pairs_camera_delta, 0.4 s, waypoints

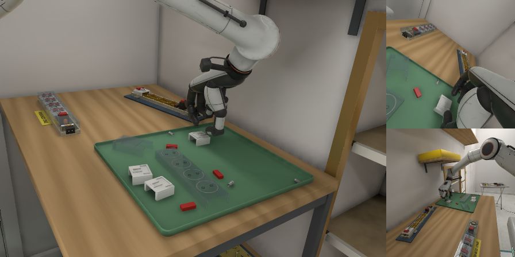R 25 4 854, -8 92 39, -51 -37 78, 25, tips 24 34 155, 24 99 157, 9 62 105, -14 57 94, -31 55 85. Camera 365, 8 -92 -38

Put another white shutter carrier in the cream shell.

position x=-8 y=+16 z=+2 rotation rx=+0.2 ry=+0.4 rz=+0.1 grip=+1 thumb thumb_x=+0 thumb_y=+1 thumb_z=+0 index index_x=+0 index_y=+0 index_z=+0 middle middle_x=+0 middle_y=+0 middle_z=+0 ring ring_x=+0 ring_y=+0 ring_z=-1 little little_x=+1 little_y=+0 little_z=-1
